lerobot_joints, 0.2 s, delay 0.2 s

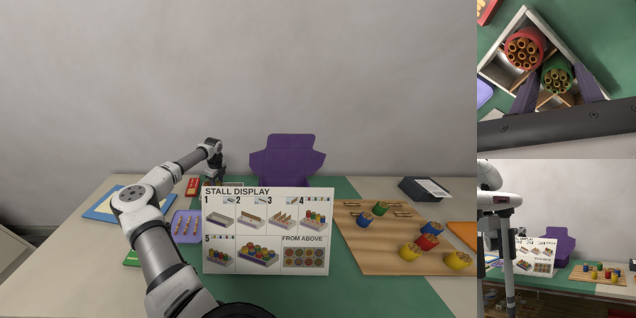R joints -49 92 96 77 87 85 91, 837 109 908, 0 0 -100, 87 -49 0, 49. Torso joints 673. Base. Camera 258 0 1481, 81 0 -58, 0 -100 0
{"j1.pos": -48.6, "j2.pos": 91.8, "j3.pos": 95.6, "j4.pos": 76.8, "j5.pos": 86.7, "j6.pos": 84.9, "j7.pos": 91.3, "grip.pos": 45, "t1.pos": 673.4, "forward.pos": 0.0, "left.pos": 0.0, "turn_left.pos": 0.0}

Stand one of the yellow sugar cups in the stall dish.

{"j1.pos": -48.7, "j2.pos": 96.9, "j3.pos": 92.0, "j4.pos": 76.7, "j5.pos": 83.0, "j6.pos": 89.8, "j7.pos": 91.4, "grip.pos": 45, "t1.pos": 673.4, "forward.pos": 0.0, "left.pos": 0.0, "turn_left.pos": 0.0}
